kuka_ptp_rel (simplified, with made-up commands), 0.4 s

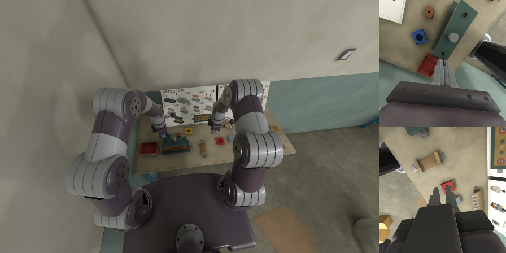R joints 6 25 41 87 0 28 -85, 440 -227 171, 0 0 -100, 98 -19 0, 18. L joints -14 20 38 91 0 31 122, 430 97 207, 0 0 -100, -95 -31 0, 4. Torso joints 857. Camera 13 -11 881, 56 -8 -82, -14 -99 0

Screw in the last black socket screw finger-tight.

L: PTP_REL {A1 0.01, A2 0.18, A3 -0.18, A4 -0.01, A5 0.12, A6 -0.02, A7 -44.77}
L: GRIP(0.0)
